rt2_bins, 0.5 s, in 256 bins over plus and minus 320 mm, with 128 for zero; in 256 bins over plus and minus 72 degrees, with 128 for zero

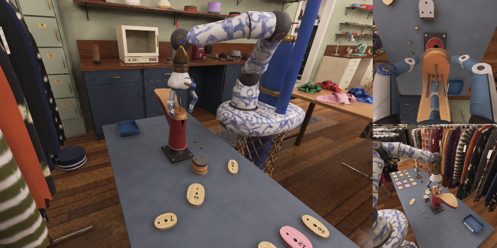R 507 87 980, 1 0 -100, 88 -47 1, 72, tips 0 -43 147, 39 22 146, -38 22 147. Base. Camera 803 688 1257, -43 -78 -46, -88 47 4

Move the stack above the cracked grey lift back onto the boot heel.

0 128 128 139 128 128 128 125 128 128 128 128 128 128 128 128 128 128 128 128
